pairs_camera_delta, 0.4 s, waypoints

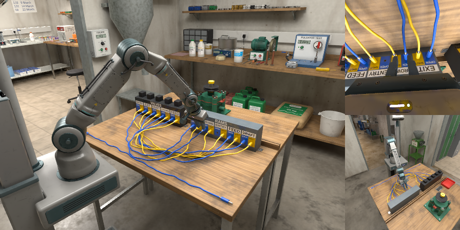R 151 59 1259, 35 63 69, -76 -25 60, 22. Base. Camera 664, -4 -91 -41

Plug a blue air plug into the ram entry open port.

position x=+7 y=+26 z=-148 rotation rx=+1.3 ry=+24.6 rz=+10.6 | base forward=+0 left=+0 turn_left=+0.0
